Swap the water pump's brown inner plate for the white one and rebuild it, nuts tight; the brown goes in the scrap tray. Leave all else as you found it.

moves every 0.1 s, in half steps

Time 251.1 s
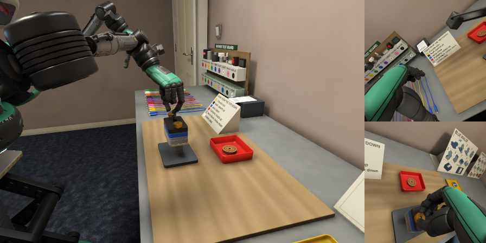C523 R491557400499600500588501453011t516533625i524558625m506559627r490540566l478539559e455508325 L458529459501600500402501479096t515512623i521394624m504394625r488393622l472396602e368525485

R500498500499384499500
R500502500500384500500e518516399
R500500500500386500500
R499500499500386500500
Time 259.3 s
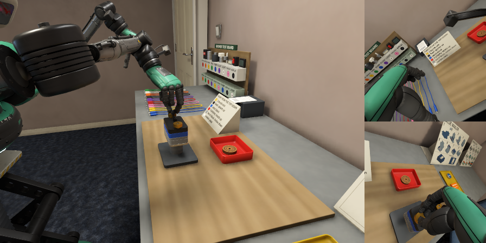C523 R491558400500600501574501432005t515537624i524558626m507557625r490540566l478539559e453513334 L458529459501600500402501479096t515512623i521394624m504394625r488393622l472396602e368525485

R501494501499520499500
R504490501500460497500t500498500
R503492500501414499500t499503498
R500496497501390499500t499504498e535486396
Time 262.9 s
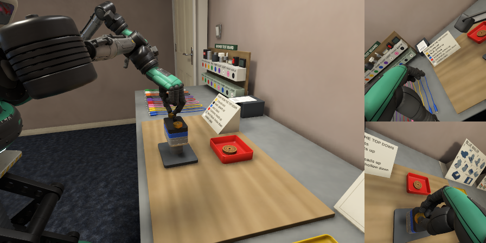C523 R491559400500600501595501470005t516538624i524558626m506558625r490540566l478539559e456511325 L458529459501600500402501479096t515512623i521394624m504394625r488393622l472396602e368525485

R497512500499598499500t499493502m500499501
R497500500499556499500e476508554
R500492500499520499500
Rt499497500m500499500
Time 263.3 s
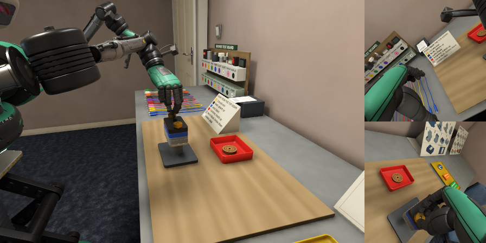C523 R491558400499600500565500424011t515532626i524558626m506557626r490540566l478539559e451513338 L459529459500600500402500479096t515512623i521394624m504394625r488393622l472396602e368525485

R501494499t500503499m500500499
Rm500501499
Rt500504499
R500500500500482500500
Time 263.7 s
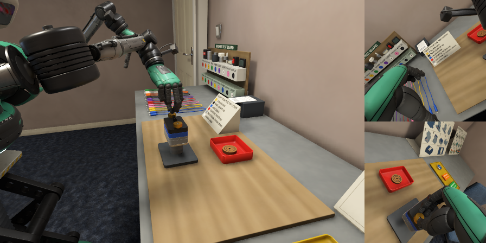C523 R491557400500600500565500424008t515534625i524558626m506558625r490540566l478539559e450513338 L458529459501600500402501479096t515512623i521394624m504394625r488393622l472396602e368525485

R501500501500440500500e522482441
R500498500501404499500
R499498499500388500500
R499498499500384500500
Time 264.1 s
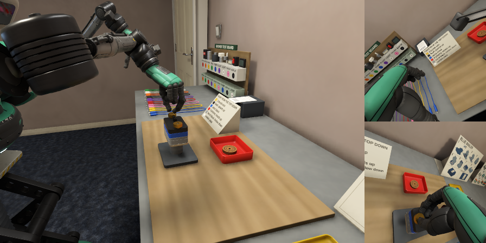C523 R491557400500600500596500472007t515536624i524558626m506558625r490540566l478539559e456510322 L458529459501600500402501479096t515512623i521394624m504394625r488393622l472396602e368525485

R499500501500384500500e519506395
R499500501500384500500
R499500499500384500500
R500500497500386500500
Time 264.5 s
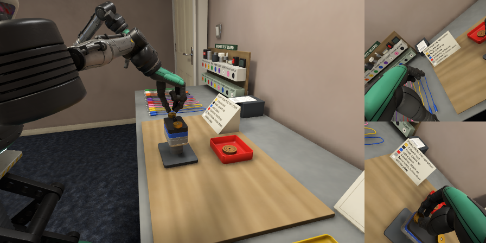C523 R490557400500600499585501553007t515536624i524558626m506558625r490540566l478539559e459513302 L458529459501600500402501479096t515512623i521394624m504394625r488393622l472396602e368525485

R501500499501390501500e503538453
R500500500501394501500
R500500500501396501500
R500502500501394501500
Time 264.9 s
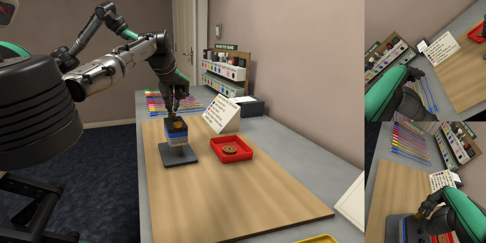C523 R490557400500600499524501597007t515536624i524558626m506558625r490540566l478539559e460522298 L458529459501600500402501479096t515512623i521394624m504394625r488393622l472396602e368525485

R500500500500390500500
R497500500500388500500
R497500500500394500500
R497500500500404500500
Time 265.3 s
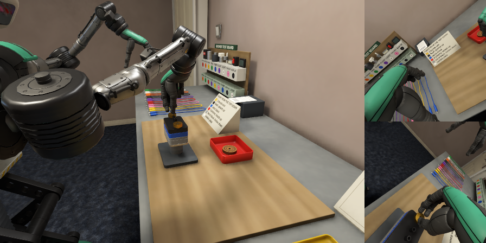C523 R490557400500600500456500590007t515536624i524558626m506558625r490540566l478539559e460527314 L459529459501600500402501479096t515512623i521394624m504394625r488393622l472396602e368525485

R499504499500422500500
R499514499499456499500
R499520499499500499500e503502494
R501516499499550499500
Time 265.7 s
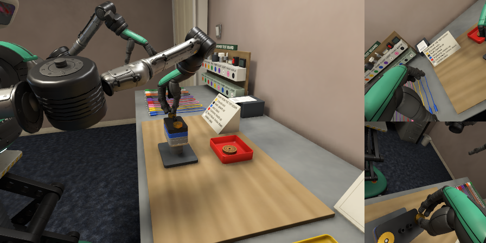C523 R489558400500600501422500563008t515535624i524558626m506558625r490540566l478539559e457524326 L458529459501600500402501479096t515512623i521394624m504394625r488393622l472396602e368525485

R504516498497584500500
R504516498500602500500
R501516501501612501500e508500389
R501516501501612501500
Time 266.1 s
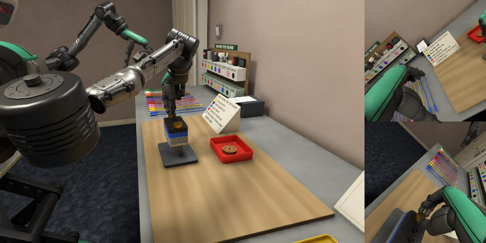C523 R490558400501600499481501598006t514537624i524558626m506558625r490540566l478539559e461526305 L458529459501600500402501479096t515512623i521394624m504394625r488393622l472396602e368525485

R501516501503606500500t502499501
R501516501503602500500t502498501
R500516500503602500500t503498501
R500516503501604501500e499484516
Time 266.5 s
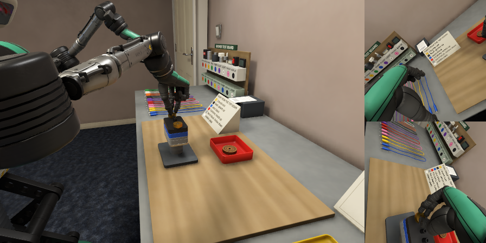C523 R490559400500600499552501585006t513537624i524558626m506558625r490540566l478539559e460519297 L458529459501600500402501479096t515512623i521394624m504394625r488393622l472396602e368525485

R500516503501610501500e500484541
R500516503503614500500t504497501
R500516503501616499500
R500516503501618499500t505496501e487480598
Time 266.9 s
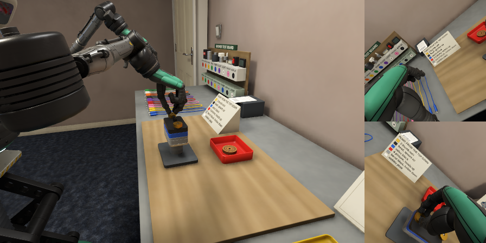C523 R490559400499600500598501522006t514537624i524558626m506558625r490540566l478539559e459515309 L458529459501600500402501479096t515512623i521394624m504394625r488393622l472396602e368525485

R500514503500618500500m500500501e479482607
R501514501499616499500e472496611
R501514501499616499500e465512610
R501510501500600497500t504496502i499500499m500502501
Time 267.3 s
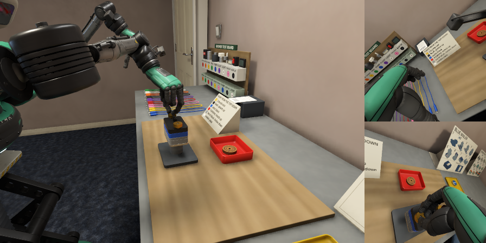C523 R490559400499600500582501442005t515537624i524558626m506556625r490540566l478539559e454513331 L458529459501600500402501479096t515512623i521394624m504394625r488393622l472396602e368525485

R501498501500558497500t504495502
R501488501500502497500t500499501
R503490500500444497500t498501499
R501494499501404499500t497503499e534482406
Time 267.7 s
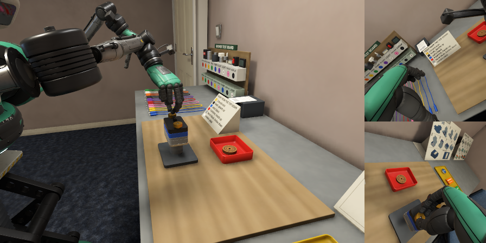C523 R491558401500600500577500437010t517533625i523558625m506558626r490540566l478539559e453513333 L459529460501600500402500479096t515512623i521394624m504394625r488393622l472396602e368525485

R499498499501386499500
R499498499500384500500m500499500
R500502500500384500500
R500500500500384500500
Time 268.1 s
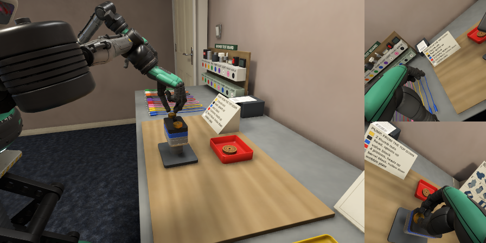C523 R490558400499600499599501514007t516535625i523558625m506558626r490540566l478539559e459513311 L458529459501600500402501479096t515512623i521394624m504394625r488393622l472396602e368525485

R499500499500384500500
R499500499500386500500
R500500500503390500500e503536456
R500500500503394500500
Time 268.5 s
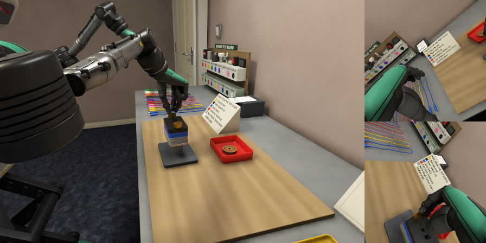C523 R490558400500600499557501582007t516535625i523558625m506557626r490540566l478539559e460520298 L458529459501600500402501479096t515512623i521394624m504394625r488393622l472396602e368525485

R500500500501396501500
R500500500500396503500
R500500500500392500500
R499500499500388500500e497506585
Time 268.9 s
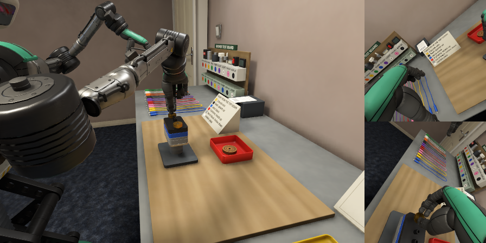C523 R490557400500600499485501599007t516536625i523558625m506557626r490540566l478539559e461527304 L458529459501600500402501479096t515512623i521394624m504394625r488393622l472396602e368525485

R497500500500392500500
R499498501500402500500
R497506500500422500500
R499516499500458500500
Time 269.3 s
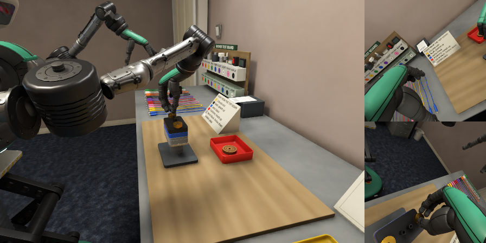C523 R490557400500600500425499567007t516536625i523558625m506557626r490540566l478539559e457525326 L458529459501600500402501479096t515512623i521394624m504394625r488393622l472396602e368525485

R500522497499500499500e503504494
R503518497499546499500e520518429
R504518498499580499500
R504518498500600500500t501500500
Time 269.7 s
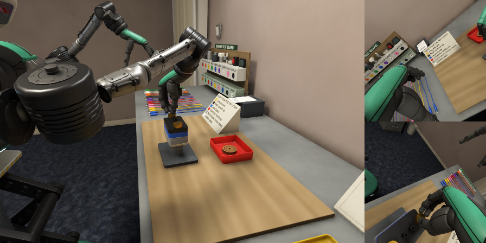C523 R489558400500600500436500577007t514536624i523558625m506558626r490540566l478539559e460526316 L458529459501600500402501479096t515512623i521394624m504394625r488393622l472396602e368525485

R504518498501612501500
R504516498501614501500
R503516500501610501500
R503516500501606501500t501498501m500499500
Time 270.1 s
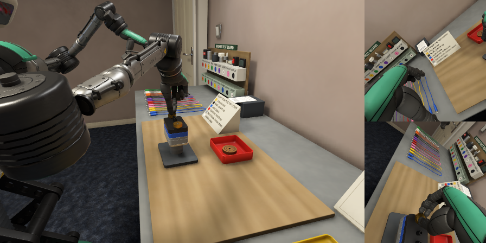C523 R489559400500600499508500600006t515537624i523558625m506558625r490540566l478539559e460525299 L458529459501600500402501479096t515512623i521394624m504394625r488393622l472396602e368525485

R501516499501604501500e495452487
R501516499501604501500e496450513
R500516500500610500500t501497501e497460538
R500516500500614500500e496470565
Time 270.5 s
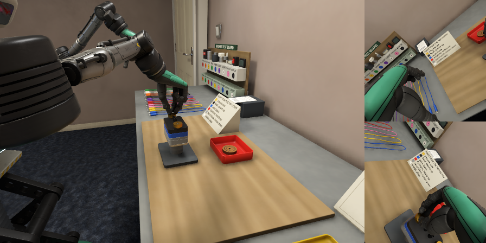C523 R490559400499600500580501560005t515538624i523558625m506558625r490540566l478539559e460515301 L458529459501600500402501479096t515512623i521394624m504394625r488393622l472396602e368525485

R500516500500616500500t501496501e493476584
R500516500501618499500t501495501e487486595
R500516500501618499500e482498604
R500514500500616500500t501494502e475508608
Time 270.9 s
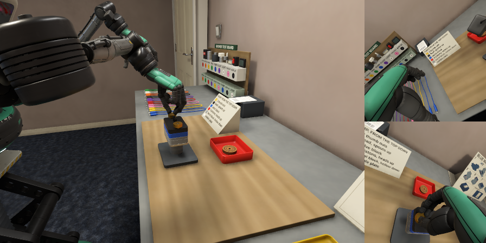C523 R491559400500600501598500480005t515538624i523558625m506558625r490540566l478539559e457511319 L458529459501600500402501479096t515512623i521394624m504394625r488393622l472396602e368525485

R500514500500616500500e468520613
R499510501500600500500e465520596
R499498501499558499500t502494501m499500500
R500490500
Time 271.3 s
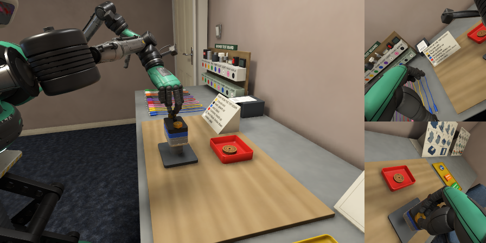C523 R491559400499600500566501425010t516533625i523558625m506558625r490540566l478539559e451513338 L458529459501600500402501479096t515512623i521394624m504394625r488393622l472396602e368525485

Rt500501500
Rt499503499
Rt499504499m501500500
hold
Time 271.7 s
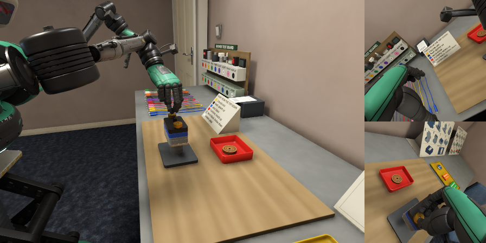C523 R491557400500600500565500424008t515535625i523558625m506558625r490540566l478539559e451513338 L458529459501600500402501479096t515512623i521394624m504394625r488393622l472396602e368525485

R501500501500482500500
R500500500500440500500
R500498500500404500500e534482408
R499498499500388500500
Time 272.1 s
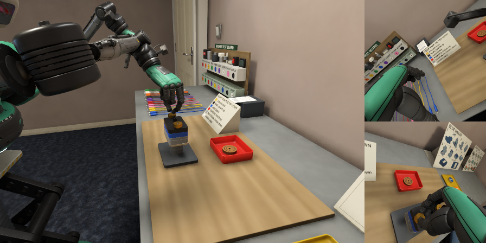C523 R491558400500600500588500453007t515536624i523558625m507558625r490540566l478539559e455511328 L458529459501600500402501479096t515512623i521394624m504394625r488393622l472396602e368525485

R499500499500384500500
R499498501500384500500e519506395
R499500501500384500500
R499500499500386500500
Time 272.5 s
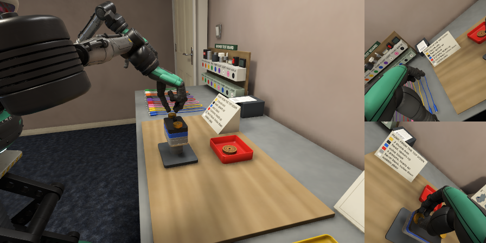C523 R490557401500600499594500534007t515536624i523558625m507558625r490540566l478539559e459512307 L458529459501600500402501479096t515512623i521394624m504394625r488393622l472396602e368525485

R499502499501386501500
R501500499501390501500e503538453
R501500499501394501500
R500500500501396501500
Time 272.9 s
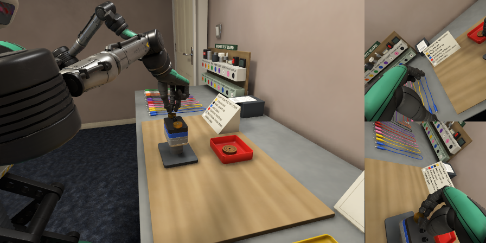C523 R490558400500600499541501591007t515536624i523558625m507558625r490540566l478539559e460520297 L458529459501600500402501479096t515512623i521394624m504394625r488393622l472396602e368525485

R500500500501394501500
R500500500500390500500
R499500499500388500500
R497500500500394500500
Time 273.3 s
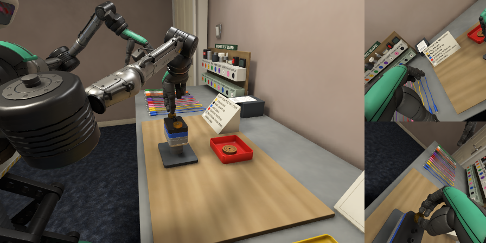C523 R490557400500600499465500594007t515536624i523558625m507558625r490540566l478539559e460527309 L458529459501600500402501479096t515512623i521394624m504394625r488393622l472396602e368525485

R497500500500404500500
R497506500500422500500
R499516499499456499500
R501522499499500499500e501502496
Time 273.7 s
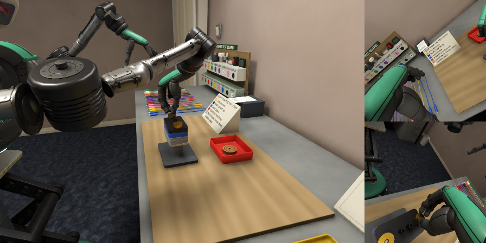C523 R489558400500600501422499562007t515536624i523558625m507558625r490540566l478539559e457525328 L458529459501600500402501479096t515512623i521394624m504394625r488393622l472396602e368525485

R503518497499548499500
R504518498499580499500
R503518500500600500500t501499500i500501500
R503518500501610501500t503505499i500498500m499497499r500500499e509504391
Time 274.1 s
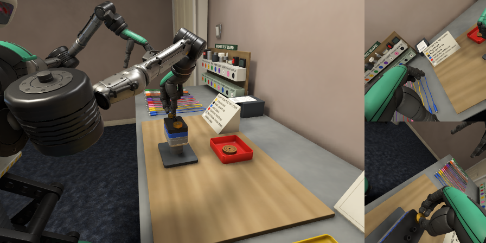C523 R490559400501600500451501587006t513537624i523558625m507558625r490540566l478539559e460527310 L458529459501600500402501479096t515512623i521394624m504394625r488393622l472396602e368525485

R503516500501612501500t503511497i499495499m499494498r500500497l501500497e501484408
R503516500501608501500t504516495i499493498m499491497e497472436
R500516503504602501500t504512496i499494498m500495498r500500497e496466463
R502516504503602500500t506508498i499496498m500499500r500500497l501501497e497474489
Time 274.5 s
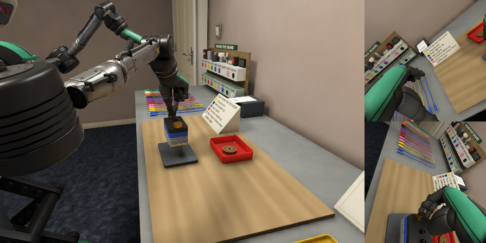C523 R489559400500600499525501597001t510539623i524557625m506552623r490540563l479539557e460521297 L458528459501600500402501479096t515512623i521394624m504394625r488393622l472396602e368525485

R503514503501604501500t506505499i499498499m500502501e501486517
R504512501501610501500t506503499i499499499m500503501r500500497
R504512501501616499500t506501500i499500500m500504502r500500497l500500498
R503512500501618499500t506500500i500501500r499501498l499501499
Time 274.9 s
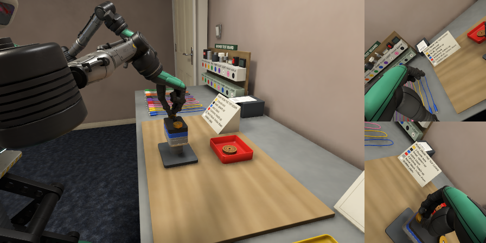C523 R490560401499600500590501544003t509537623i524556624m506553623r491540560l479540554e460517304 L458529459501600500402501479096t515512623i521394624m504394625r488393622l472396602e368525485

R503512500500618500500t506503500i500501501r499501500e487476595
R501512499500618500500t505508498i500498499m500499500r499501500e479478604
R500512497500618500500t505513496i499495499m500495499r500501499l500500499e472492608
R498514496500618500500t505516495i499495498r500501498l501501498
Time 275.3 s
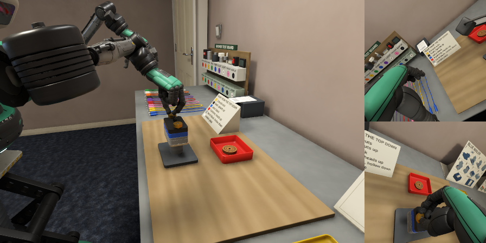C523 R490559401500600500593501463003t511537623i524556624m506554623r490541559l478541553e456513325 L458529459501600500402501479096t515512623i521394624m504394625r488393622l472396602e368525485

R500508497500604500500t505513496r500501498
R500496497500562500500t506511497i499497499m499497500r500501498l500501499
R501486496t506506498i498497499m500501500l500500499
R501486493t505502500i499498500m500502501
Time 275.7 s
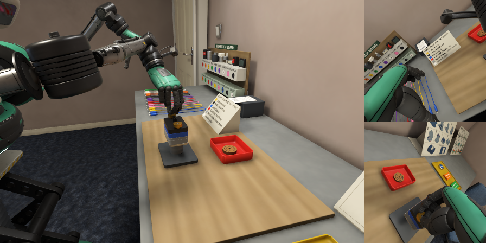C523 R491559401499600500566501424000t512541623i524558625m506553623r490543557l478542551e451515338 L459529460500600500402500479096t515512623i521394624m504394625r488393622l472396602e368525485

R500488494500502497500t503495501i499500500m500505502r500499502l501499502
Rt500493502i501503501m500504502r500498506l501498506
R501500501
Rr500499504
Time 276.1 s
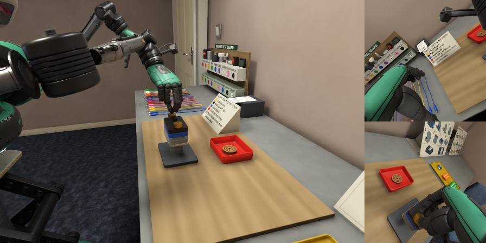C523 R491557400500600500565500424005t515537624i524557625m506557625r490541560l479540555e451514338 L458529459501600500402501479096t515512623i521394624m504394625r488393622l472396602e368525485

Rt500498500i500502500m500502500r500500502l500500502
R499484499t500492500i500507500m500507500r500500502l500500502e496482502
R499460499t500487500i500512500m500513500r500500502e490464502
R493430499t500483500i500516500m500516500r500500502e483444503
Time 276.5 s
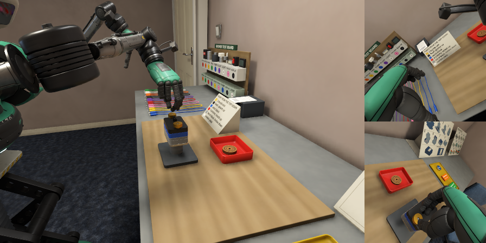C523 R491554400500600500565500424019t515530624i524564625m506564625r490541564l478540558e450511338 L459529459501600500402501479096t515512623i521394624m504394625r488393622l472396602e368525485

R486406498t500482500i500518500m500518500r500500502l500500501e473426502 Le499500501
R472394495t500482500i500518500m500518500e465416500
R457392493t500482500i500518500m500518500e457412496
R447398489t500481500i500518500m500518500e452412490
